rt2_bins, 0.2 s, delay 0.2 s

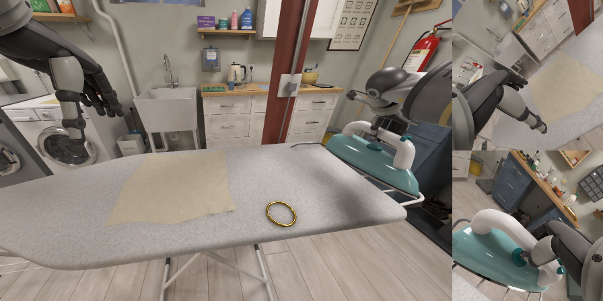R 724 -565 972, 1 -5 -100, 11 -99 5, 2, tips 12 32 102, 19 49 103, 3 44 104, -10 49 102, -23 58 91. L 582 136 1122, 0 0 -100, -100 0 0, 81, tips 13 9 104, 18 -88 105, 3 -88 105, -10 -88 102, -23 -87 86. Camera 354 -12 1201, 84 -12 -53, -14 -99 0

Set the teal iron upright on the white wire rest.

0 128 128 128 128 128 128 239 128 127 128 128 129 128 128 130 128 128 129 128 128 129 128 128 128 128 128 128 128 86 128 123 129 128 132 129 128 131 128 128 132 128 128 131 129
